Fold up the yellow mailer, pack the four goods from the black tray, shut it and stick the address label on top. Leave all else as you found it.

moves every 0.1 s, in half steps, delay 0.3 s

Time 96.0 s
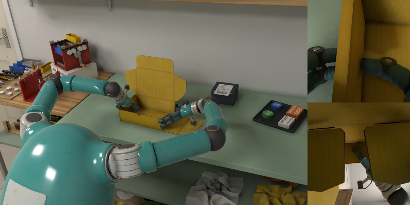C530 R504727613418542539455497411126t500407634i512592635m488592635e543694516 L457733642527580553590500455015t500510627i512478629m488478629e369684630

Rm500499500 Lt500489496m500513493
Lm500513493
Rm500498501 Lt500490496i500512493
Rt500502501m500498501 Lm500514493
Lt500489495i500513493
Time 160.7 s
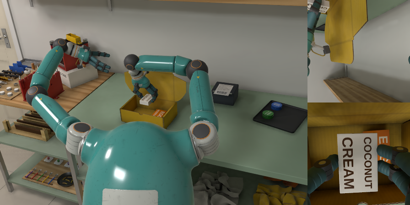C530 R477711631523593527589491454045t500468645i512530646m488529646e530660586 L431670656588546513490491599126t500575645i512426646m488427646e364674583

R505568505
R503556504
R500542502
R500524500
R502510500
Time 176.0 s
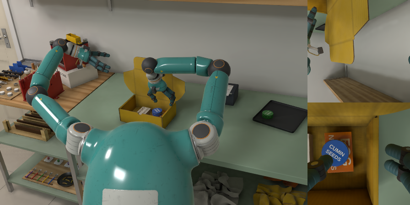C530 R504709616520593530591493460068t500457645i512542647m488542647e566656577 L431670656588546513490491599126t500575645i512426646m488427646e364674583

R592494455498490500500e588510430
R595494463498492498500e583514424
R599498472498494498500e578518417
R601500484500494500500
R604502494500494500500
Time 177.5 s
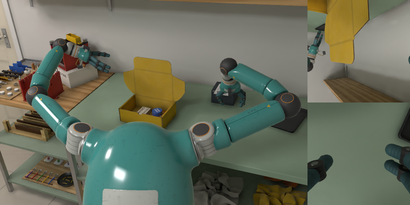C530 R583710605515593532597492478068t500457645i512542647m488542647e611669521 L431670656588546513490491599126t500575645i512426646m488427646e364674583

R600510517502496500500
R600510517502494500500
R591508514
R573506513500496498500
R546504507
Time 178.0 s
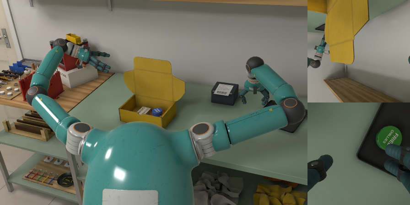C530 R611713609514593533598492483068t500457645i512542647m488542647e612671517 L431670656588546513490491599126t500575645i512426646m488427646e364674583

R519502503
hold
hold
hold
hold
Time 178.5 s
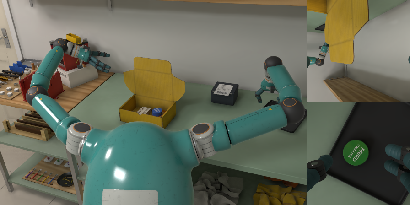C530 R625714611513593533599491485068t500457645i512542647m488542647e612671518 L431670656588546513490491599126t500575645i512426646m488427646e364674583

hold
hold
R498498500
hold
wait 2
R501524504
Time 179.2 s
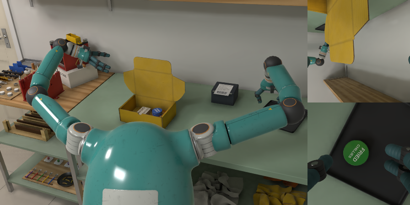C530 R624714611514593533598491485068t500457645i512542647m488542647e612671518 L431670656588546513490491599126t500575645i512426646m488427646e364674583

R501548506500498502500
R501564508
R501568508
R499562506
R498548502
R500526500
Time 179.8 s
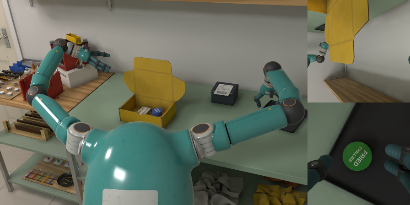C530 R625724613513594533599492486068t500457645i512542647m488542647e612672519 L431670656588546513490491599126t500575645i512426646m488427646e364674583

hold
hold
Rt500504500i500496500m500496500
Rt500505500i500495500m500495500
Ri500495500m500495500
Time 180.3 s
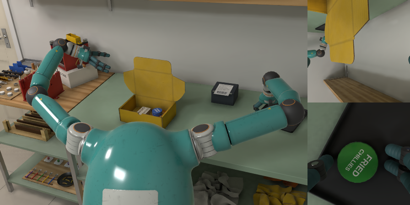C530 R624732613512593533599492486067t500458645i512542647m488542647e612673519 L431670656588546513490491599126t500575645i512426646m488427646e364674583

Rt500505500i500495500m500495500
Rt500505500i500495500m500495500
Rt500505500i500495500m500495500
Rt500505500i500495500m500495500
Rt500505500i500495500m500495500
Rt500505500i500495500m500495500
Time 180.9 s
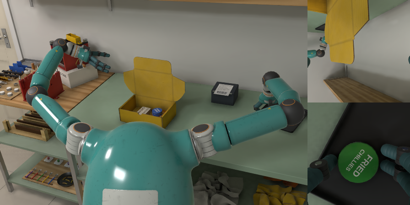C530 R624732613512593533599492486053t500465645i512535647m488535647e612673519 L431670656588546513490491599126t500575645i512426646m488427646e364674583

Rt500499500i500495500m500500499
Rt500503500i500499500m500498500
R500502500t500507499i500496499m500495499
Rt500511498i500494499m500492499
Ri500493498
Rt500511497i500492498m500491498
hold
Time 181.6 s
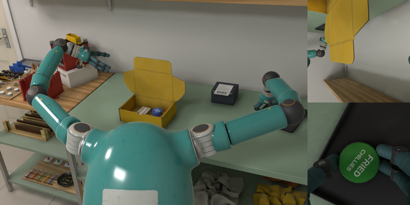C530 R624732613512593533599492486045t500469645i512529646m488531647e612673519 L431670656588546513490491599126t500575645i512426646m488427646e364674583

R500498500
R500480500
R498458500
R483444497
R461442494500504500500
R433456488500508500500
R410474484500510500500
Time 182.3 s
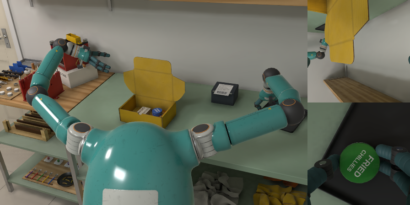C530 R623725613512593533599492486044t500469645i512529646m488531646e612672519 L431670656588546513490491599126t500575645i512426646m488427646e364674583

R402484481500510500500
R400484481500510500500
R400484481500510500500
R400482481498510500500
R400484481498510500500
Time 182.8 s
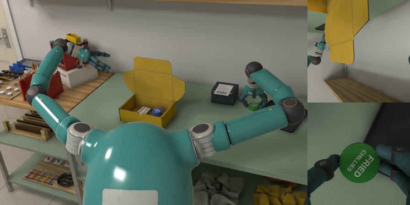C530 R600717609515593533597492478044t500469645i512529646m488531646e612671518 L431670656588546513490491599126t500575645i512426646m488427646e364674583

R400484481500512502500e491492544
R398484481500512502500e486486553
R400482481498510500500e480484564
R400484483498510500500
R400484483500510502500
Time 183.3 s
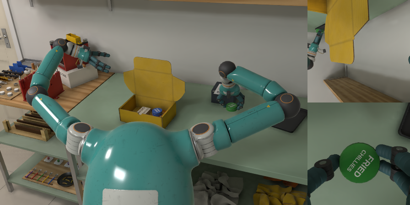C530 R573712604518593531594492468044t500469645i512529646m488531646e610669529 L431670656588546513490491599126t500575645i512426646m488427646e364674583

R400484483500510502500
R399484485500510502500
R398486496500510500500e437472587
R398490506498508500500e426472586
R400494518e420478581
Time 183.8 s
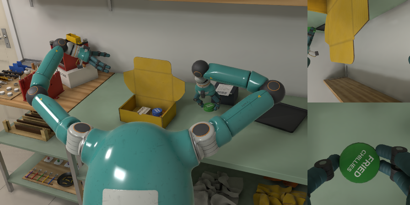C530 R545708599521593530591493459044t500469645i512529646m488531646e600664550 L431670656588546513490491599126t500575645i512426646m488427646e364674583

R401498530500502502500e414482574
R405502539e412472558
R406502545e413474550
R408502547e410488548
R408502549e412500546
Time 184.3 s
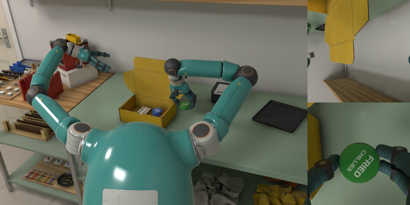C530 R518707605522593528589492456044t500469645i512529646m488531646e578657571 L431670656588546513490491599126t500575645i512426646m488427646e364674583

R411504550e409502540
R413504550
R413504552
R413504554
R413506554
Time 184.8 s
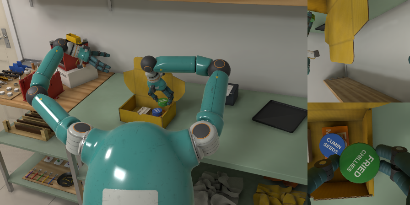C530 R494707618522593528589493456044t500469645i512529646m488531646e553656582 L431670656588546513490491599126t500575645i512426646m488427646e364674583

R421514549
R443536539
R468558529
R489566520
R500562510
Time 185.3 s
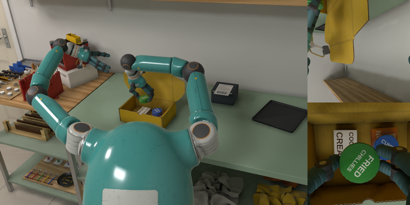C530 R473712632522593528589492456044t500469645i512529646m488531646e529661587 L430670656588546513490491599126t500575645i512426646m488427646e364674583

R503550504500500500500
R500534502
R500516500
hold
hold
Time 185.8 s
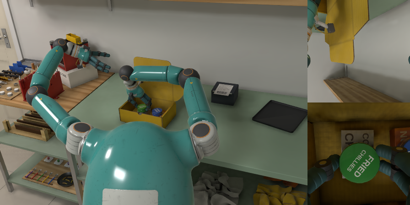C530 R472726635522593528589492456044t500469645i512529646m488531646e528669589 L431670656588546513490491599126t500575645i512426646m488427646e364674583

R500500500
Rt500508498i500495499m500493499 Lt500495500i500505500m500505500
Rt500503500i500498500m500498500 Lt500487500i500512500m500512500
Rt500499500i500501500m500501500 Li500512500m500512500
Rt500498500i500502500m500502500 Lt500490500i500511500m500511500
Rt500497500i500503500m500503500 Lt500493500i500511500m500511500
Rt500496500i500504500m500504500 Lt500494500i500512500m500512500
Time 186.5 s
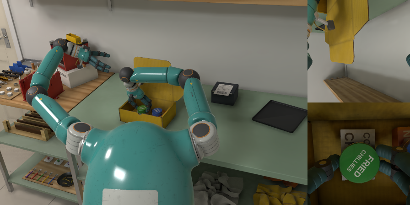C530 R472727634522593528589493456046t500468646i512530647m488532647e528669590 L431670656588546513490491599116t500567646i512434647m488435647e364674583

Rt500492500i500509500m500507500 Lt500495500i500511500m500512500
Lt500494500i500511500m500512500
Rm500504500 Lt500493500i500512500m500512500
Lt500492500i500512500m500512500
Lt500491500i500512500m500512500
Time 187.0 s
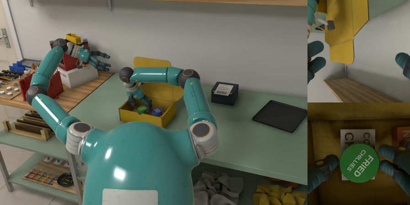C530 R472727634522593528589493456058t500462646i512536647m488537647e528669590 L431670656588546513490491599088t500556646i512450647m488451647e364674583

Lt500491500i500511500m500511500
Lt500491500i500505500m500505500
Lt500491500i500505500m500504500
Lt500489500
Lt500497499i500504499m500504499
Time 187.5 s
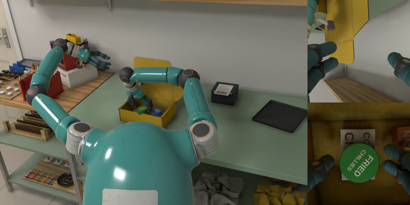C530 R472727634522593528589493456064t500459645i512540647m488540647e528669590 L431670656588546513490491599060t500545646i512467647m488468647e364674583

Lt500487497i500512497m500512497
Lt500497500i500501500m500501500
Lt500487498i500508499m500507499
Lt500501501i500495501m500494501
R500498500 Lt500501501
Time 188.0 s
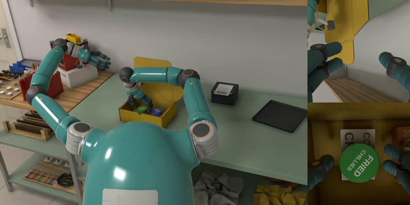C530 R472727634522593528589493456064t500459645i512540647m488540647e528669590 L431670656588546513490491599039t500532644i512475645m488476645e364674583

R500480498
R499460496
R501442496
R505432491501502504500
R523430478502508514500
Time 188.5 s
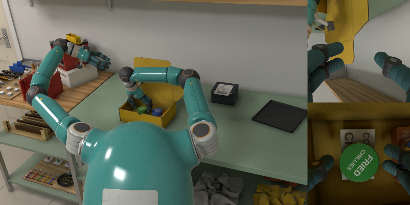C530 R472724634522593528589493456064t500459645i512540647m488540647e528667589 L431670656588546513490491599041t500530646i512472646m488471646e364674583

R545432465504512524500
R570442453503518534500e626470476
R584454442504522542500
R591460437505524544500
R591460435505526546500
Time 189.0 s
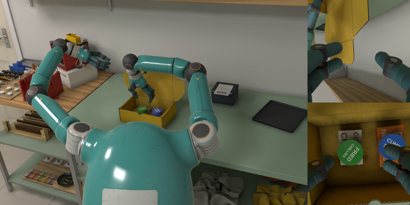C530 R478707628511595530586505450064t500459645i512540647m488540647e545658585 L431670656588546513490491599042t500530646i512471646m488471646e364674583

R591460437505526546500
R591462437503524546500
R587464438503522544500
R582466441504522540500e608518374
R564472454503518532500
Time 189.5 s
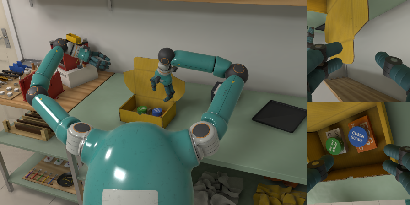C530 R501695612479591536563541434064t500459645i512540647m488540647e586661566 L431670656588546513490491599042t500530646i512471646m488471646e364674583

R544480469502512524500
R522490486500506512500
R508498497
hold
hold
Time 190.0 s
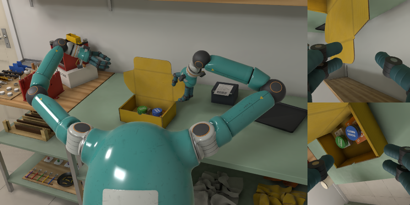C530 R518687599459580545536559428064t500459645i512540647m488540647e605665541 L431670656588546513490491599042t500530646i512471646m488471646e364674583

hold
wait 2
R502500502 B500501499
B499502498
R503500504500498500500 L500500500500498500500 B499503498
R503498504 B499504497
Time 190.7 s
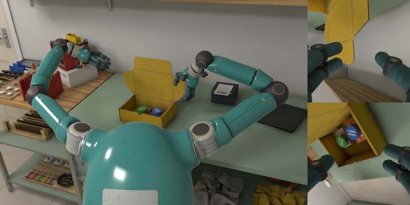C530 R518687599459580544536559427064t500459645i512540647m488540647e605665540 L431670656588546513490491599042t500530646i512471646m488471646e364674583

R505500505 B498505496
R505500505500498500500 L502502500500498500500 B498506495
R505500505 L502500498 B498507494
R505500507500498500500 L500500498500498500500 B498507493
R507500509500496500500 L500500500500496500500 B497508493
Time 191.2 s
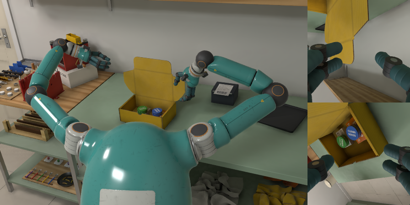C530 R518687599459580544536559428064t500459645i512540647m488540647e603665538 L431671656588546513490491599042t500530646i512471646m488471646e362674583

R507500509 L502500500 B497509492
R507500509500496500500 L502500498500496500500 B496510491
R508500513500496500500 L502500500 B496511491
R510500513500496500500 L502500500500496500500 B496512490
R510500513500496500500 L502500498500496500500 B496513489
